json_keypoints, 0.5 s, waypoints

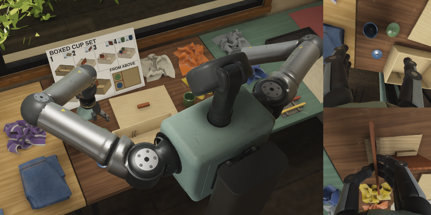R 367 -393 82, 0 0 -100, 15 99 0, 0, tips 0 -12 145, 23 6 147, 0 6 147, -23 6 146. L 523 201 180, 0 0 -100, 0 -100 0, 126, tips 0 76 145, 23 -74 147, 0 -74 147, -23 -74 147. Base. Camera -416 562 1554, 50 -38 -78, -55 -84 5
{"right": {"points": [367.0, -392.8, 202.1, 365.7, -402.7, 82.1, 368.9, -382.6, 82.1], "thumb": [0.0, -12.2, 144.7], "index": [23.0, 5.8, 146.8], "middle": [0.0, 5.8, 146.9], "ring": [-23.0, 6.2, 146.2]}, "left": {"points": [522.8, 201.1, 300.4, 522.6, 128.2, 180.4, 522.5, 274.3, 180.5], "thumb": [0.0, 75.7, 144.9], "index": [23.0, -74.1, 146.5], "middle": [0.0, -74.1, 146.5], "ring": [-23.0, -74.1, 146.5]}, "base": [0.0, 0.0, 0.000]}

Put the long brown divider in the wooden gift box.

{"right": {"points": [366.4, -385.7, 308.0, 365.7, -395.2, 188.0, 368.7, -375.4, 188.1], "thumb": [0.0, 7.6, 134.5], "index": [23.0, -4.8, 142.1], "middle": [0.0, -5.9, 141.9], "ring": [-23.0, -4.4, 141.4]}, "left": {"points": [522.7, 201.1, 300.5, 522.6, 128.1, 180.5, 522.5, 274.2, 180.5]}}
